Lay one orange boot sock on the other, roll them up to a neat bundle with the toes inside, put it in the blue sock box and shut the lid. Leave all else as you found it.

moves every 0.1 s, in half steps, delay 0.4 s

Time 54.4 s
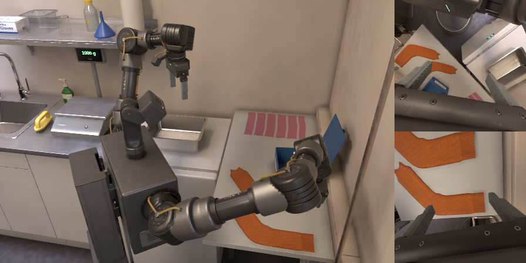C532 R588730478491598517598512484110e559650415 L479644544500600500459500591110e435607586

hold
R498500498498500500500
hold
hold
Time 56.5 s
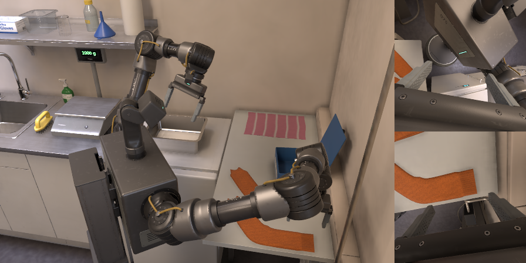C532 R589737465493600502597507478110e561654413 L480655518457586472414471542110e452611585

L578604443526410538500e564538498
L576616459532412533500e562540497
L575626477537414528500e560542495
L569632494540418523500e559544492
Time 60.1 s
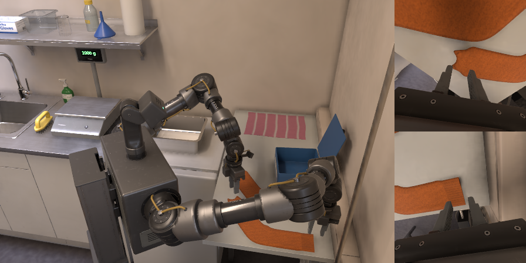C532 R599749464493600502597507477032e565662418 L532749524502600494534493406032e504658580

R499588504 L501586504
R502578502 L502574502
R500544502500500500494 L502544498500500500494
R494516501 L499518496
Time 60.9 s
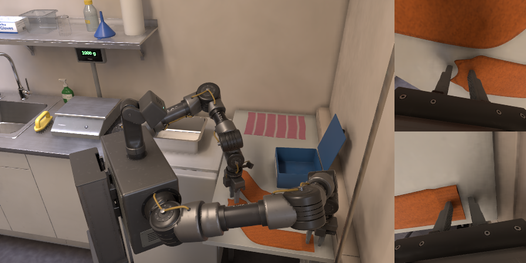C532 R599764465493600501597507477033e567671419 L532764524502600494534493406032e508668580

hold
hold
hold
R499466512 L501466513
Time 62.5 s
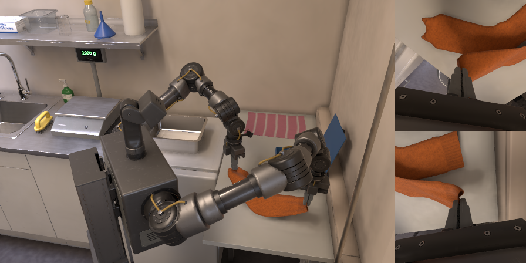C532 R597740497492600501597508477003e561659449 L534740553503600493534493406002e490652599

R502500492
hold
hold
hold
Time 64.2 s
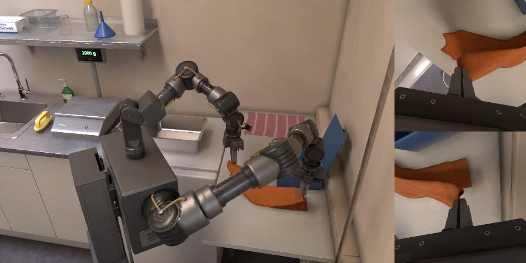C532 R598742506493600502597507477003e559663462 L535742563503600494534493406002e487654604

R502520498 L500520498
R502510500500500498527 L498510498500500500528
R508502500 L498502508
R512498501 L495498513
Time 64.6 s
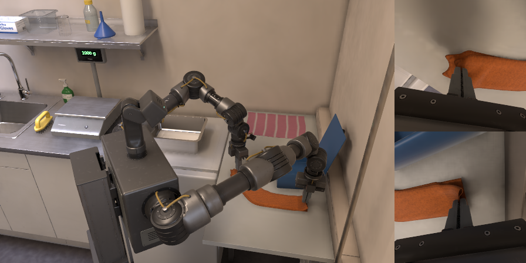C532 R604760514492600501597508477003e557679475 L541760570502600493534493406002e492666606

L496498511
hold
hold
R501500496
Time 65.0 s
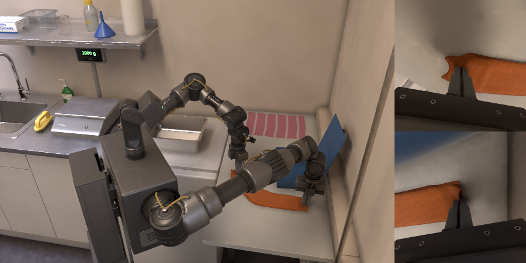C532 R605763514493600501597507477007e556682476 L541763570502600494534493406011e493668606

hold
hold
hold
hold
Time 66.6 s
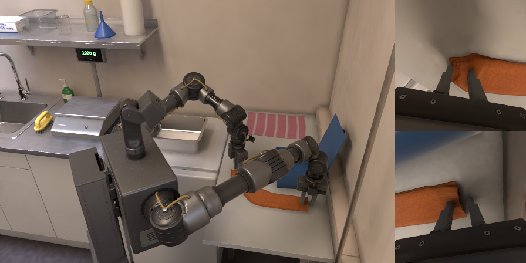C532 R606762513494600501597507477030e556682477 L541762571502600493534493406030e492667606

R416478527495582493500e514440444 L486404507500500500521
R403498532495582495500e506458464 L475408513
R399506531495584495503e499472485 L463414521500500500528
R397508533493584496500e488478508 L453420529
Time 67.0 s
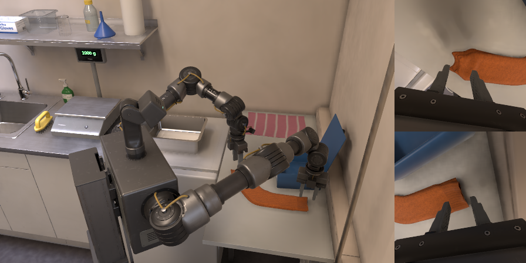C532 R604752514495600502591505459041e556675475 L540749573502600493534493406047e488659607

R397508533493584496500e480482524 L446424531500500500528e433446514
R397510533492580498500e476484534 L444426531e430446511
R404510526494572501500e479492532 L447432529e433448506
R437506517496546501500 L465454519e457466501
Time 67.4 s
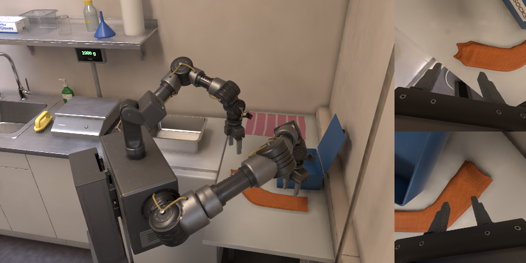C532 R587749520500600499555499417044e557665467 L536731575503600494534493406082e480648608

Le482484498
L500498500
R502502498
L500500500
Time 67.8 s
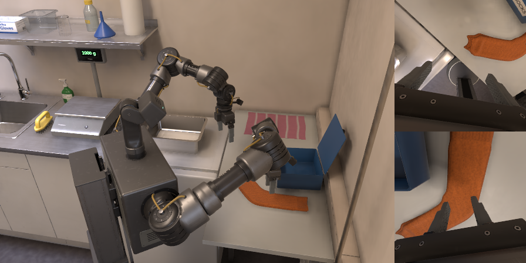C532 R567751526501600494505494400044e553662473 L525717581503600494534493406110e466638611

hold
R498498502
hold
B500500508
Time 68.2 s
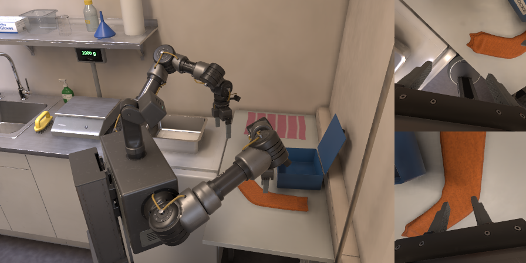C532 R564752527500600493497493400044e553662474 L524714582503600493534493406110e464636611

B501500523
L498500502 B502500541
R497498505 B503500555
R496500507 L494502507 B503500564
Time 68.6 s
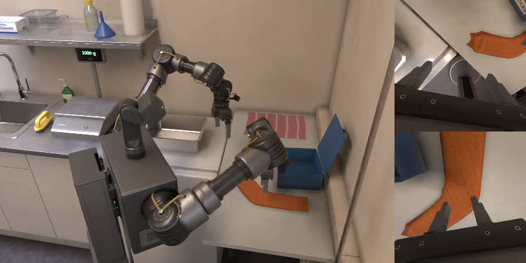C532 R564752527500600493497493400044e553662474 L523714582503600494534493406110e464636611

B503500569
B503500570
B503500565
B502500556
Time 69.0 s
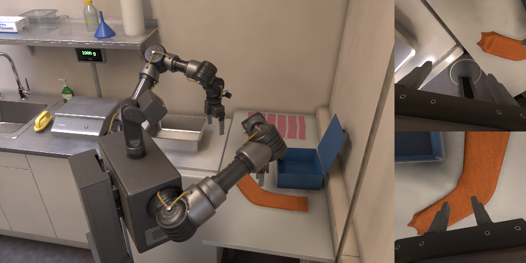C532 R559752540500600493508493401044e553662487 L513714591503600494544493410110e451636614

B502500543
B501500526
R505500496 L505498496
R506500495
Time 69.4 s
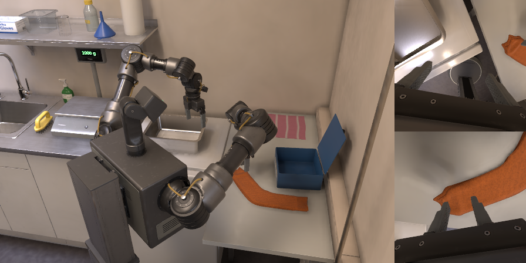C532 R545752565502600493527493404044e550663512 L490714606505600495561493421110e424636615

L505498496
hold
hold
hold
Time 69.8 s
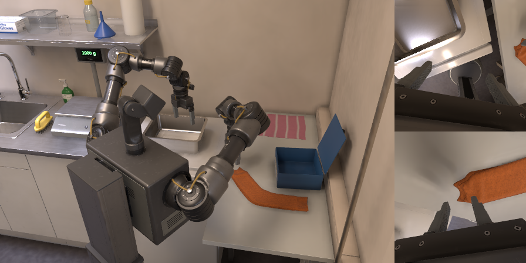C532 R538752575503600493535493407044e548663522 L479714611505600495568493427110e413636614

hold
hold
R501538498
R499572497500502500500
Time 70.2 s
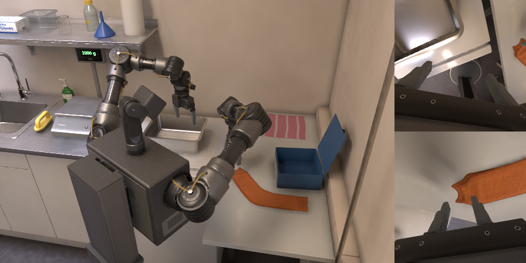C532 R538752575502600493535493407044e548663521 L480714610505600495567493426110e414636614

R499576497
R500550500
R500524500
R499508497500500500481
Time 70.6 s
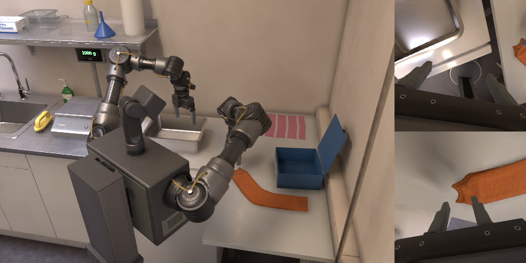C532 R538753574502600494535493407044e548664522 L480714610505600495567493426110e414636614

R501508491498500499500
R506506485494500498460
R509506477492500497460
R509506477492500497471
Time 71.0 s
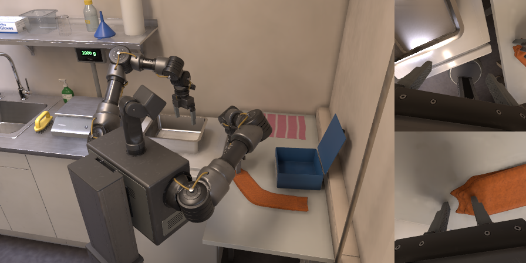C532 R538764574502600493534493406044e550671523 L480714610505600495567493426110e414636614

R505506486
hold
hold
hold
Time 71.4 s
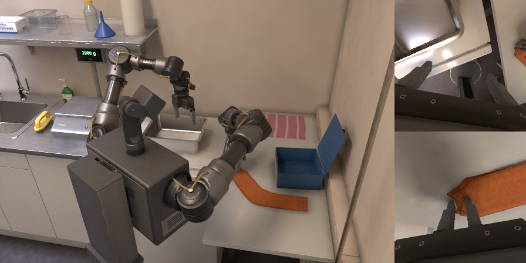C532 R539764571504599490534489407008e550670523 L480714610505600495567493426110e414636614

hold
R501506498501500503500
R502496497511498505500
R505484493522498510500
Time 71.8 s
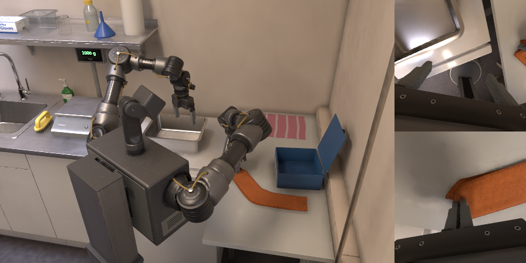C532 R540764570505599489534488407003e550670523 L480714610505600495567493426110e414636614

R506472487531498512500
R508466481533498513500
R508466474533498513500
R512470469530498513500
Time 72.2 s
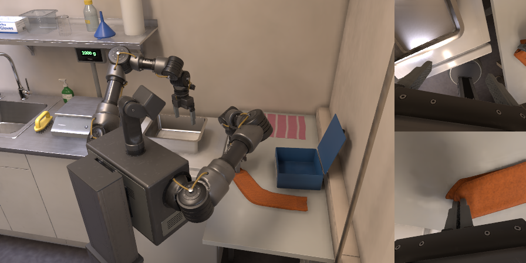C532 R540763570503600491534490407003e552670521 L479714610505600495567493426110e414636614

R516476460530498513500
R520486453530498513500e569514385
R521500449531498514500e565530382
R519512452531498514500e557544382
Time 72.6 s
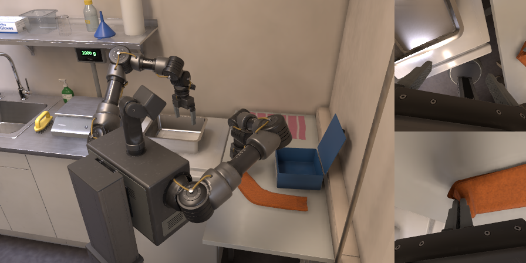C532 R541758567496599512535513407003e566668506 L480714610505600495567493426110e414636614

R514524461531498514500
R511530474528498512519
R506526485520498506500
R502516494
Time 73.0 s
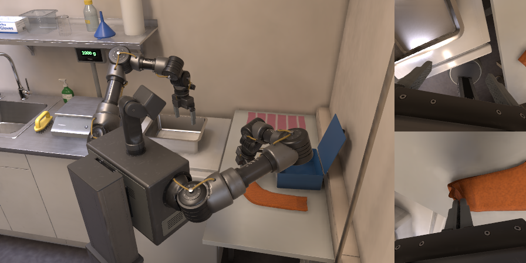C532 R544755559487594532535534413003e580670484 L480714610505600495567493426110e414636614

hold
hold
R500502500
R502500497497500501500
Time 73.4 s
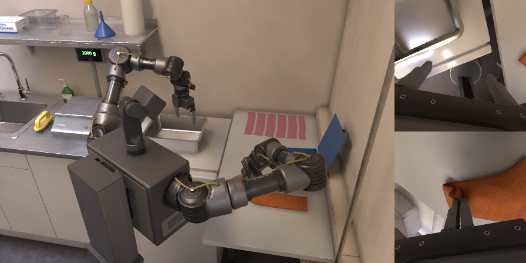C532 R547760553480585548532552421011e587681466 L480714610505600495567493426110e414636614

R509492480486500495500
R515480464474500489500
R514468461464500485500
R509464472463500484508
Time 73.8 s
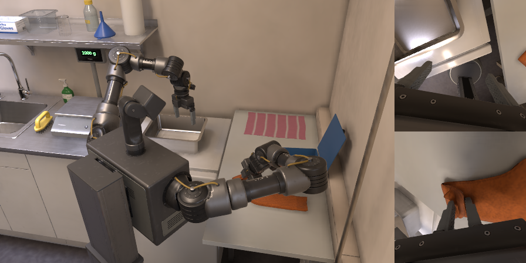C532 R547760553480585549533553422022e587682466 L480714610505600495567493426110e414636614

R502468494463502484500
R495472514463502484516
R488480531460500484500
R483488539461500486508e424460625
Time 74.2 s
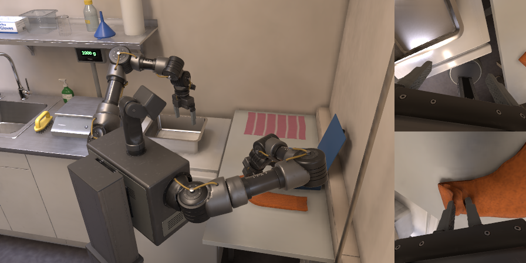C532 R549757547485592536535540415022e585675469 L480714610505600495567493426110e414636614

R480494542463500484500e411466626
R482496541463502484500e400470620
R482498541464502485500e384474619
R483496539467500484500e380482607
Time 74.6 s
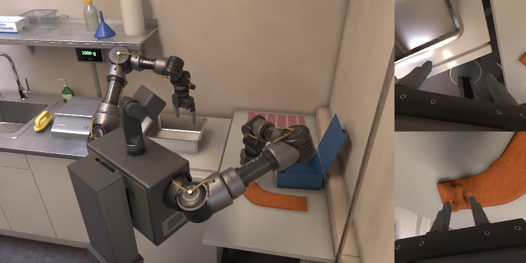C532 R549752548495599513537514408038e576663487 L480714610505600495567493426110e414636614

R489498526478500490500e416494569
Re461498529
hold
hold
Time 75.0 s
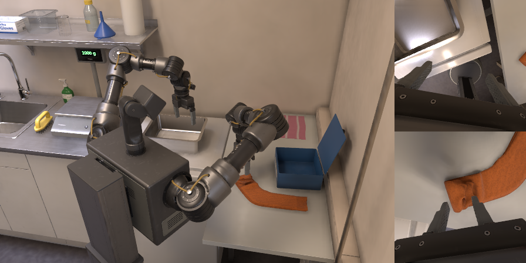C532 R545751557504599487537486408046e557657511 L480714610505600495567493426110e414636614

R501500498
R498516499500498500500
R499548494500496500500
R501566491
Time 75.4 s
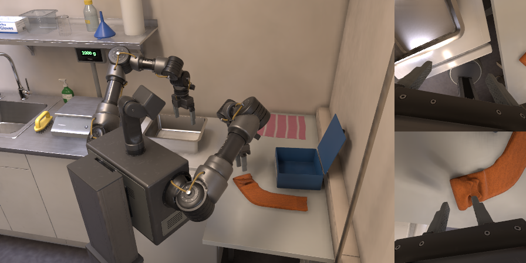C532 R544751560509597477536476410046e546656520 L480714610505600495567493426110e414636614

R503558492
R503536495504500501480
R503516492509500501500
R502506489512500504460
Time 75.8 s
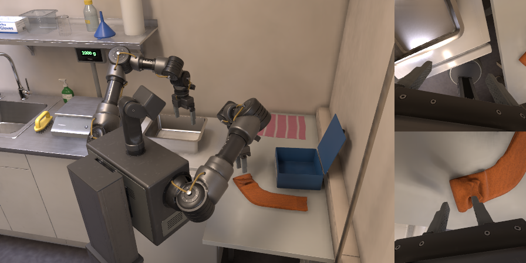C532 R544754560509597477537476410046e547659520 L479714610505600495567493426110e414636614

R504504488514498507465
R504504491513500506500
hold
hold
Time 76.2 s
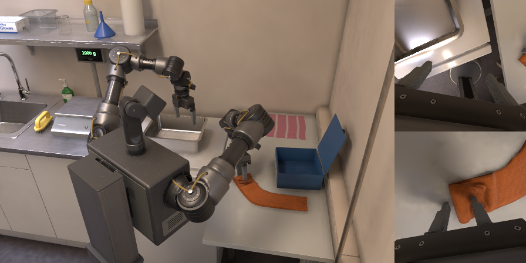C532 R544763558509598480537478410035e551664519 L480714610505600495567493426110e414636614

hold
R502498497505500503500
R503486495517500507500
R507474490528500512500
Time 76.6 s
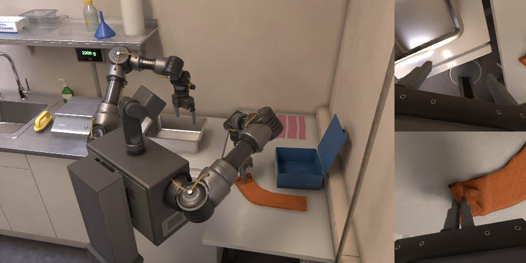C532 R545763556505599488538486409006e557663514 L480714610505600495567493426110e414636614

R509464484531502514500
R511462474533502515500
R511464466531502514500
R515470457533502513500
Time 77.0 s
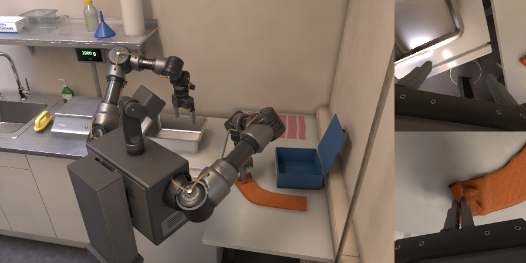C532 R545762556504600491538491408006e560663510 L480714610505600495567493426110e414636614

R521480449533502513500e559512368
R523494443531500514500
R524510441531500514500
R520526446531500514500
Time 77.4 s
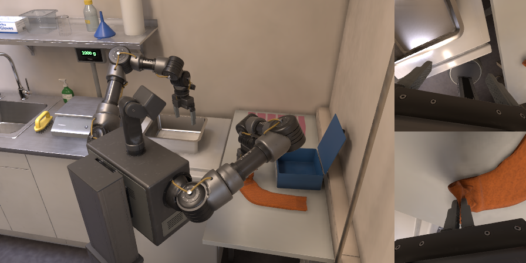C532 R547755552495599513537514408006e573661491 L480714610505600495567493426110e414636614

R516538460533502513500
R511536474525502510518
R505524489514502505500
R501512498
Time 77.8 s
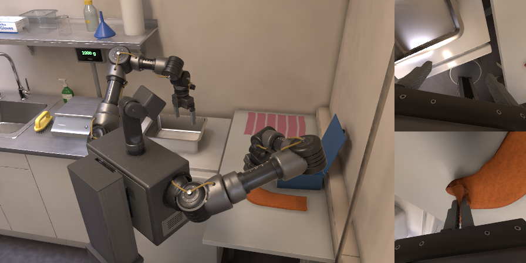C532 R551754540486592537534539414005e586669458 L480714610505600495567493426110e414636614

R499506502502500501500
hold
hold
R504494488492500497500
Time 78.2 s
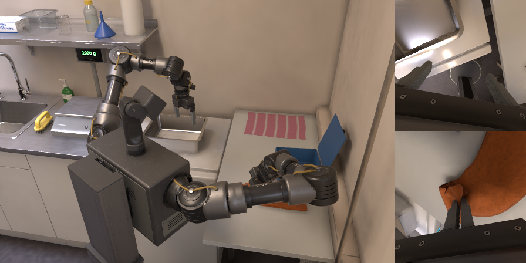C532 R554759535481585549531553421010e588678447 L480714610505600495567493426110e414636614

R510484471478500492500
R513472463467498487500
R512462465463498484500e480422554
R507460483463500484508e472416576
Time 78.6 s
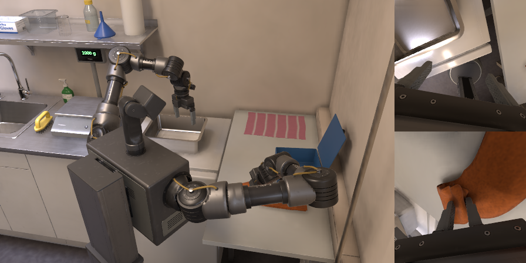C532 R553760535481585550530553421023e588679447 L480714610505600495567493426110e414636614

R499464504461500486500
R490472525461500486516
R484482540461500486500
R481490545463500484508
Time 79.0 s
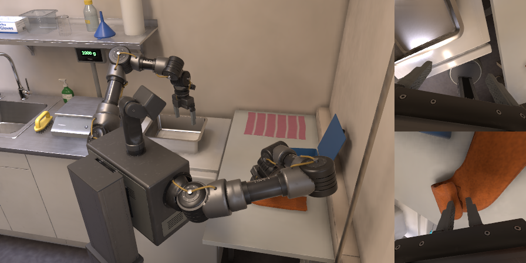C532 R556754529488594531535533412023e585665456 L480714610505600495567493426110e414636614

R480492547463500484500
R481492545463498484500
R481494545464498485500
R484496537472500488500
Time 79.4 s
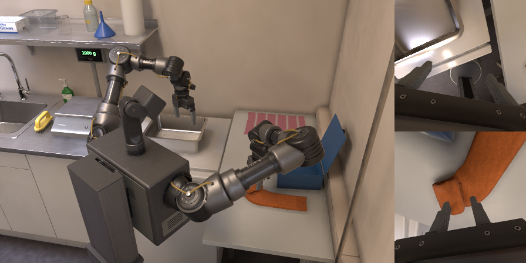C532 R555750533496599510536510407040e578656473 L480714610505600495567493426110e414636614

R491498520485500494500
hold
R502500497
hold
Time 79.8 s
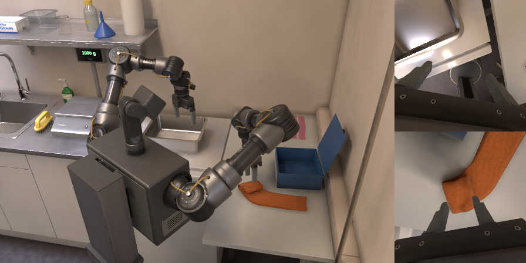C532 R551748542506599484537483408048e564652500 L480714610505600495567493426110e414636614

R500506500
R496542502
R496576502
R497578501e506548523
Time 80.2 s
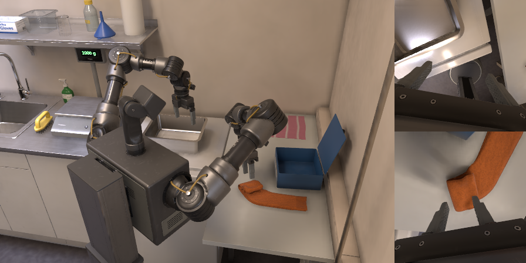C532 R550748544508597477536476410048e558652506 L480714610505600495567493426110e414636614

R501552498501500498479
R501524496506500502500
R501510491512500504460
R504504488515500506490
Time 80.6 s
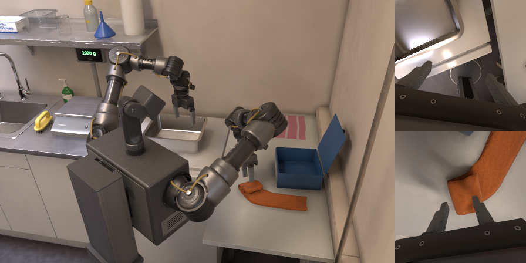C532 R549755544508597477536476410048e559658508 L479714610505600495567493426110e414636614

R504506488514500505493
R504508491508500506495
hold
R501506498
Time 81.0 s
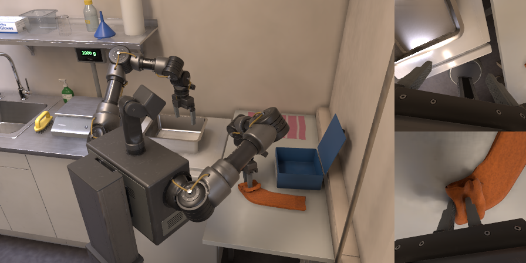C532 R549762544508598481536479409015e562661508 L480714610505600495567493426110e414636614

R501504498502498501500
R502494497509490504500
R503480495520480509500
R508470491525474513500
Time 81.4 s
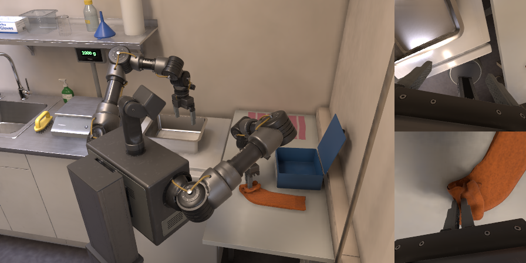C532 R550762542505599487537486408006e566661502 L480714610505600495567493426110e414636614

R514462487527472514500
R517462483526472515500
R524464480525474517500
R531470473524474519500
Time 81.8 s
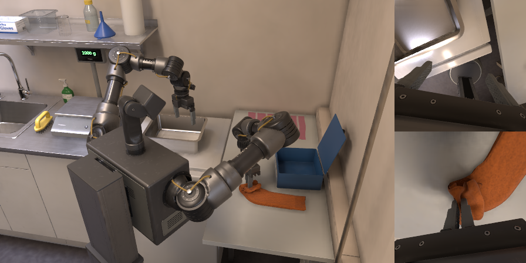C532 R550761542503600493543492410006e569660498 L480714610505600495567493426110e414636614

R537476465522472520500
R543484459522472520500
R545494456521472522500
R543510459520474521500e519536413
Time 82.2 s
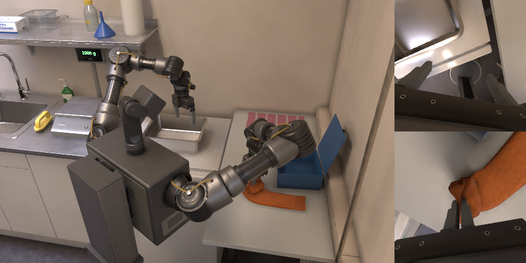C532 R553753539493599510558513420006e578658479 L480714610505600495567493426110e414636614

R541524462519472522500e515540433
R532536471519472522500
R524540480516474523519
R511532488511484515500
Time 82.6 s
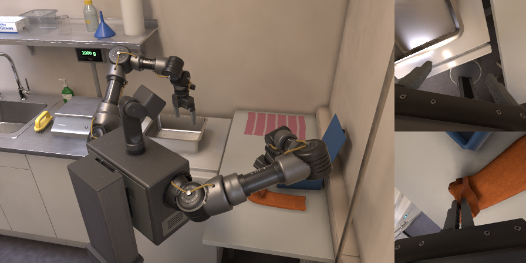C532 R562750530474594523569535437006e585665453 L480714610505600495567493426110e414636614

R505518496505492506500
hold
hold
R497500501
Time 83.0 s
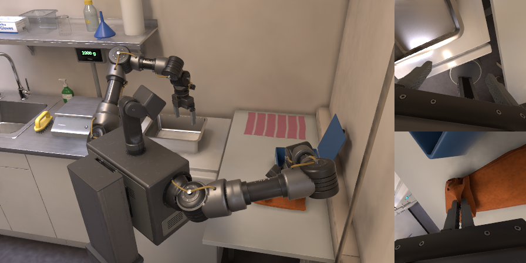C532 R568756525458587527573550453006e587672447 L480714610505600495567493426110e414636614

R501500498498500499500
R518490488492500487500e497486505
R534478479484502474500e493472510
R536464479478506468500e490462518
